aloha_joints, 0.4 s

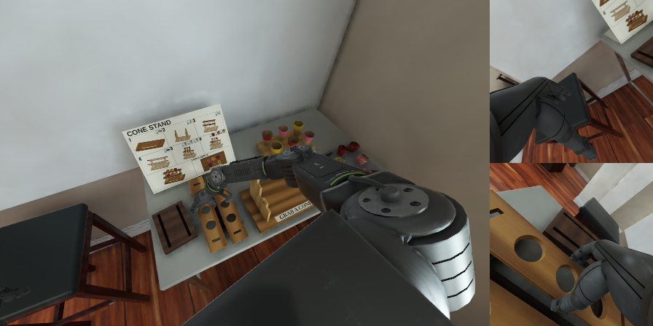R joints 48 28 -89 61 106 -35 -71, 487 -98 37, 0 0 -100, 17 99 0, 63, tips 13 2 105, 20 77 105, 5 77 105, -8 34 52, -17 33 47. L joints -32 56 19 134 40 -65 30, 377 349 262, 0 0 -100, -100 0 0, 81, tips 13 10 103, 18 -89 104, 3 -89 105, -11 -90 102, -24 -88 86. Torso joints 931. Base. Head -34 52. Camera 116 -42 775, 51 -35 -78, -57 -82 0
[-0.556, 0.979, 0.325, 2.335, 0.701, -1.126, 0.516, 1.00, 0.013, 0.010, 0.103, 0.018, -0.089, 0.104, 0.003, -0.089, 0.105, -0.011, -0.090, 0.102, -0.024, -0.088, 0.086, 0.844, 0.497, -1.546, 1.073, 1.858, -0.605, -1.240, 0.78, 0.013, 0.002, 0.105, 0.020, 0.077, 0.105, 0.005, 0.077, 0.105, -0.008, 0.034, 0.052, -0.017, 0.033, 0.047, 0.931, 0.000, 0.000, 0.000, -0.602, 0.899]

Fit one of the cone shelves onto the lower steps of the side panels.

[-0.556, 0.978, 0.326, 2.335, 0.701, -1.126, 0.516, 1.00, 0.013, 0.010, 0.103, 0.018, -0.089, 0.104, 0.003, -0.089, 0.105, -0.011, -0.090, 0.102, -0.024, -0.088, 0.086, 0.888, 0.536, -1.584, 1.156, 1.841, -0.597, -1.166, 0.60, 0.014, 0.020, 0.104, 0.019, 0.068, 0.105, 0.005, 0.068, 0.104, -0.008, 0.034, 0.050, -0.017, 0.033, 0.045, 0.931, 0.000, 0.000, 0.000, -0.599, 0.900]
